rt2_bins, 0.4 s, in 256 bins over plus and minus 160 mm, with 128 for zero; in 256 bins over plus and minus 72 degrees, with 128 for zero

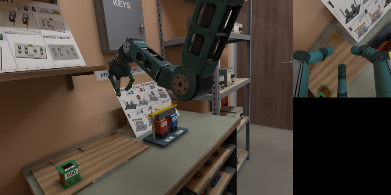R 611 -129 1103, 45 -28 -85, -89 -13 -43, 42, tips 0 -29 152, 25 15 153, -26 15 153. Base. Camera 30 383 1203, 63 -75 -20, -78 -62 -11

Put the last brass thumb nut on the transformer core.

0 128 128 125 128 128 128 182 128 128 128 128 128 128 128 128 128 128 128 128
